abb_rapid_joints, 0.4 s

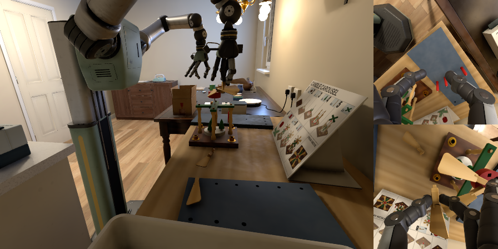R joints 127 23 -117 100 -71 33 59, 520 -107 292, -3 3 -100, -28 96 4, 8, tips 0 -14 145, 23 86 142, 0 11 147, -23 87 141. L joints 144 57 -134 119 -80 24 -2, 446 342 282, 1 0 -100, 83 56 1, 30, tips 0 25 145, 23 -102 129, 0 -23 147, -23 -101 130. Torso joints 745. Base. Camera 389 -868 371, -4 95 -32, 100 3 -5
T_ROB_R: MoveAbsJ [127.0,22.8,-117.1,100.1,-71.5,33.5,58.5], vmax, fine, tool0;
T_ROB_R: g_MoveTo 7.5;
T_ROB_R: Set_thumb [0.0,-13.9,145.1];
T_ROB_R: Set_index [23.0,86.4,141.6];
T_ROB_R: Set_middle [0.0,11.3,147.1];
T_ROB_R: Set_ring [-23.0,87.3,141.1];
T_ROB_L: MoveAbsJ [144.1,57.0,-134.1,119.4,-80.3,24.4,-2.1], vmax, fine, tool0;
T_ROB_L: g_MoveTo 29.9;
T_ROB_L: Set_thumb [0.0,24.7,145.0];
T_ROB_L: Set_index [23.0,-102.4,129.2];
T_ROB_L: Set_middle [0.0,-22.9,146.8];
T_ROB_L: Set_ring [-23.0,-101.5,130.3];
Set_torso [744.5];
Set_base [0.0,0.0,0.0];

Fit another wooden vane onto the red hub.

T_ROB_R: MoveAbsJ [128.3,11.4,-114.8,96.0,-68.1,37.6,35.2], vmax, fine, tool0;
T_ROB_R: g_MoveTo 0.0;
T_ROB_R: Set_thumb [0.0,-8.7,143.1];
T_ROB_R: Set_index [23.0,90.8,138.5];
T_ROB_R: Set_middle [0.0,1.4,143.1];
T_ROB_R: Set_ring [-23.0,91.6,137.9];
T_ROB_L: MoveAbsJ [144.0,57.0,-134.1,119.4,-80.2,24.4,-2.0], vmax, fine, tool0;
T_ROB_L: g_MoveTo 30.0;
T_ROB_L: Set_thumb [0.0,24.2,144.6];
T_ROB_L: Set_middle [0.0,-22.6,146.9];
T_ROB_L: Set_ring [-23.0,-102.8,129.3];
